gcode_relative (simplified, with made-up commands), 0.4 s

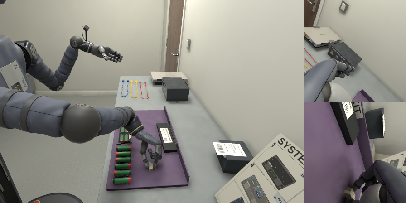R 594 -202 25, -11 -63 -77, 99 -17 1, 5, tips 15 31 125, 16 58 127, 6 43 74, -10 40 66, -22 39 59. L 482 340 327, 60 -69 -41, -73 -68 7, 96, tips 15 12 123, 21 -106 124, 4 -106 125, -13 -107 122, -28 -104 102. Camera 459 -713 566, 22 87 -44, 97 -22 4

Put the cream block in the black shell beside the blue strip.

T1 G91 G1 X-0.8 Y3.3 Z18.1 A0.0 B0.0 C0.0 S0.0
T1 M100 (thumb) 1.1 9.0 -3.7
T1 M100 (index) 2.0 -8.0 -4.2
T1 M100 (middle) -0.1 -0.8 -4.0
T1 M100 (ring) 0.1 -0.6 -3.9
T1 M100 (little) 0.4 0.0 -3.5
